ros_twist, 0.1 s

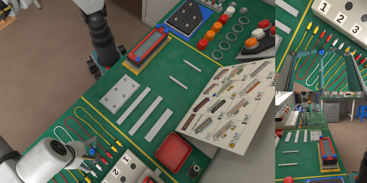R 670 -321 824, -1 5 -100, 38 -92 -5, 36, tips 0 -25 200, 21 12 200, -21 12 199. Base. Camera 756 -139 1483, -31 17 -93, 50 87 -1

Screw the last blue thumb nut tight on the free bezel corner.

twist: {linear: {x: -0.001, y: -0.019, z: -0.038}, angular: {x: 0.92, y: 0.31, z: -0.72}}
gripper: {position: 0.036}
thumb: {thumb_x: 0.000, thumb_y: 0.000, thumb_z: 0.000}
index: {index_x: 0.000, index_y: 0.000, index_z: 0.000}
middle: {middle_x: 0.000, middle_y: 0.000, middle_z: 0.000}
cmd_vel: {linear: {x: 0.000, y: 0.000}, angular: {z: 0.00}}
